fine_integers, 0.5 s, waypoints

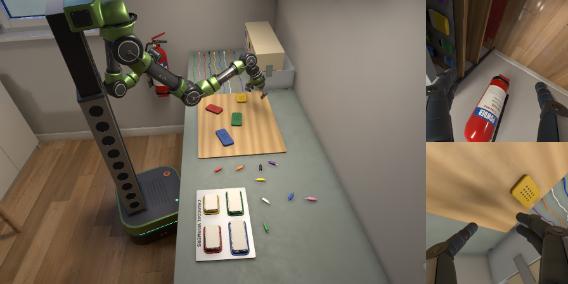R 726 -148 958, 21 37 -90, -39 88 27, 65, tips 0 -42 145, 12 40 146, -12 40 146. L 282 428 865, 33 34 -88, -94 6 -33, 126, tips 0 75 145, 12 -74 147, -12 -74 147. Base. Camera 21 -1331 1813, 25 70 -67, 92 -38 -6
72636,-14785,95831,-5125,27726,4846,6453,0,-4185,14542,1151,3972,14628,-1152,3984,14624,28182,42757,86490,-18681,18683,119,12610,0,7519,14543,1151,-7409,14652,-1152,-7409,14653,0,0,0

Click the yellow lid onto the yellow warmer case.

68381,-4876,92597,-16965,26354,40,6450,0,-4182,14490,1152,4008,14631,-1151,4020,14626,28176,42808,86465,-18673,18681,116,12610,0,7520,14542,1152,-7410,14652,-1151,-7410,14652,0,2,-1
